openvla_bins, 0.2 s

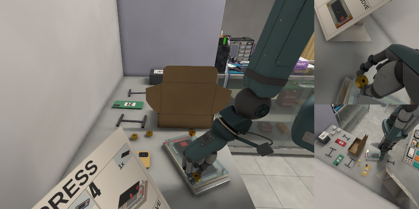R 106 192 473, -1 87 49, -99 6 -14, 2, tips 3 35 124, 28 59 125, 6 44 70. Base. Camera 452, 1 -87 -49

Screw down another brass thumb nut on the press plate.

128 128 128 128 128 128 1 130 128 127 126 129 127 128 128 128 128 128 128
